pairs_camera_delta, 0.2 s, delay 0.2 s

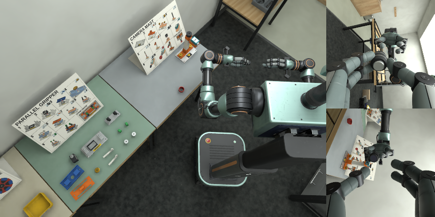R 609 -262 1368, -100 -4 -2, 2 -8 -100, 35, tips 0 -27 145, 12 25 146, -12 26 146. L 487 -275 1381, 99 9 15, 15 -8 -98, 18, tips 0 17 144, 12 -18 146, -12 -18 146. Base. Camera 1434, 3 -33 -94

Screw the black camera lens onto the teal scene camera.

R: position x=+1 y=+0 z=+0 grip=+1 thumb thumb_x=+0 thumb_y=+0 thumb_z=+0 index index_x=+0 index_y=+0 index_z=+0 middle middle_x=+0 middle_y=+0 middle_z=+0 | L: position x=+43 y=+8 z=-18 rotation rx=+0.2 ry=+7.3 rz=-2.5 grip=-15 thumb thumb_x=+0 thumb_y=-27 thumb_z=-14 index index_x=+0 index_y=+22 index_z=-9 middle middle_x=+0 middle_y=+23 middle_z=-10 | base forward=+0 left=+0 turn_left=+0.0
